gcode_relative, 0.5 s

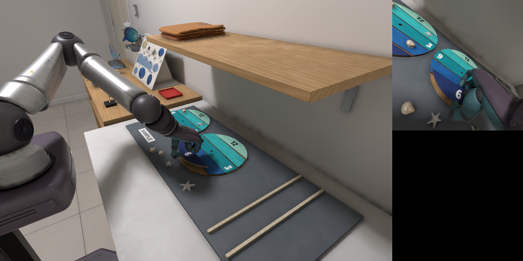R 484 -2 34, 0 0 -100, 100 -4 0, 24, tips 16 20 107, 16 73 108, 6 45 64, -11 43 57, -22 42 52. Base. Camera 224 -547 492, 41 75 -52, 86 -50 -4

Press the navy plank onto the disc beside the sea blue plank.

G91 G1 X-2.9 Y1.1 Z-18.7 A0.0 B0.0 C0.5 S9.3
